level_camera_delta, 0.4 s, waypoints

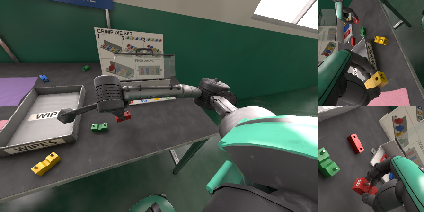R -102 340 287, 22 97 13, -47 -1 88, 18, tips 15 30 124, 24 63 125, 7 63 125, -10 42 57, -22 41 52. L -461 272 25, -14 97 22, -85 0 -52, 18, tips 16 -30 124, 24 -62 125, 7 -62 125, -11 -43 56, -22 -42 51. Base. Head -37 33. Camera 406, 10 68 73, 99 -14 0

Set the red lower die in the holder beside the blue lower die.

R501491525499470500485t504536483i497481492m498481490r499501499l500500500 L501499500500500500485t504462482i497519492m498518490r500500500l501501501 B500500500
